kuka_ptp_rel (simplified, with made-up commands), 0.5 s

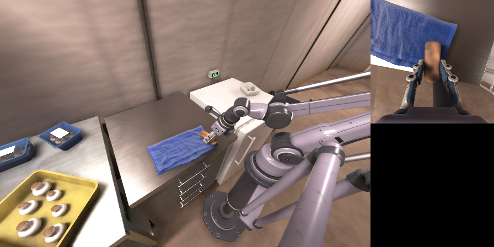R joints -22 -33 120 -8 70 24, 252 67 66, 37 0 -93, -1 -100 0, 37. Camera 59 422 521, 52 -51 -69, -70 -72 0

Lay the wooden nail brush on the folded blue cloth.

PTP_REL {A1 5.98, A2 -0.90, A3 -0.50, A4 4.63, A5 -0.96, A6 -13.11}
GRIP(26.0)
